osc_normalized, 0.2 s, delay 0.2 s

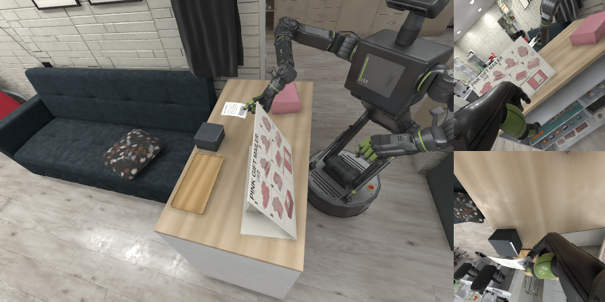R 638 -213 166, 99 -14 -4, -4 4 -100, 0, tips 14 43 124, 17 52 125, 6 45 63, -10 43 56, -22 42 51. L 458 257 168, 12 -16 -98, -62 75 -20, 28, tips 15 -17 125, 15 -77 125, 6 -43 74, -10 -41 66, -21 -39 60. Base. Camera 1005 442 761, -22 -62 -75, -87 48 -13

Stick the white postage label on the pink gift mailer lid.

[-0.196, 0.115, 0.029, -0.001, 0.000, 0.056, 1.00, 0.000, 0.000, 0.000, 0.000, 0.000, 0.000, 0.000, 0.000, 0.000, 0.000, 0.000, 0.000, 0.000, 0.000, 0.000, 0.000, 0.000, 0.000, 0.000, 0.000, 0.000, 0.42, 0.000, 0.000, 0.000, 0.000, 0.000, 0.000, 0.000, 0.000, 0.000, 0.000, 0.000, 0.000, 0.000, 0.000, 0.000, 0.000, 0.000, 0.000]
